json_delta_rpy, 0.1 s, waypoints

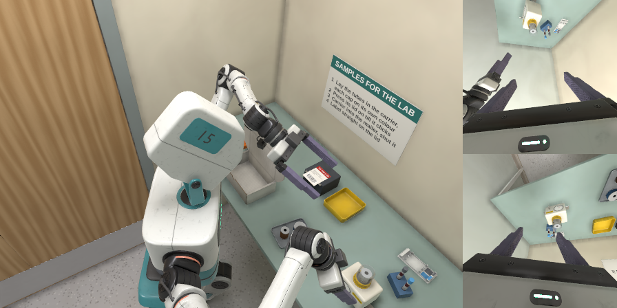R 492 -218 321, 53 3 -85, -6 100 0, 90. L 446 19 470, 75 -46 -47, 52 85 0, 128. Base. Camera 199 -604 1196, -2 70 -71, 100 2 0

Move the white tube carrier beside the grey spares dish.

{"right": {"position": {"x": 0.2, "y": 0.2, "z": 0.0}, "rotation": {"roll": -0.2, "pitch": 0.1, "yaw": -0.1}}, "left": {"position": {"x": 0.1, "y": -0.1, "z": -0.2}, "rotation": {"roll": -0.1, "pitch": 0.0, "yaw": 0.0}}, "base": {"forward": 9.3, "left": 1.5, "turn_left": 10.2}}
